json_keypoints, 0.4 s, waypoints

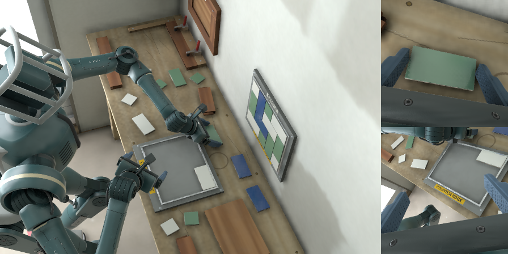R 375 -125 275, 33 73 -60, 82 -54 -20, 110. L 630 160 22, 68 20 -70, 28 -96 0, 98. Base. Camera 381 -977 1562, 9 60 -79, 99 -12 2
{"right": {"points": [335.6, -212.6, 346.9, 321.8, -90.4, 287.8, 428.2, -160.2, 261.4]}, "left": {"points": [548.7, 136.0, 106.1, 646.9, 103.3, 21.3, 613.8, 216.8, 21.7]}, "base": [0.0, 0.0, 0.000]}

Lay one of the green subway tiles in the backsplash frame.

{"right": {"points": [335.4, -212.6, 347.1, 321.6, -90.4, 287.9, 428.0, -160.2, 261.6]}, "left": {"points": [533.9, 134.5, 145.7, 623.5, 87.8, 61.0, 613.9, 196.4, 61.3]}, "base": [0.0, 0.1, 0.000]}
